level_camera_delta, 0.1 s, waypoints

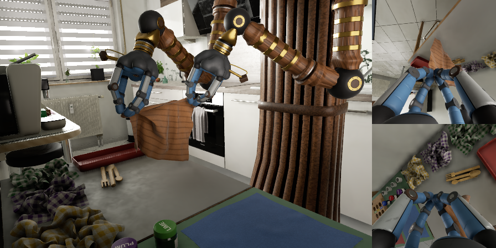R -182 111 719, -29 87 -39, 61 49 63, 7, tips 0 -14 177, 5 -1 173, -1 12 176, -11 2 176. L 23 111 872, -51 85 12, 42 37 -83, 3, tips 0 11 177, 11 -2 177, 0 -11 177, -12 3 178. Base. Camera 1100, -1 22 98, 100 5 0

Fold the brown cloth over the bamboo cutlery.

R508511488496501504493t500508496i493500495m501489493r512499492 L509511489501501505497t500492496i486502492m500515491r517497490 B500500500
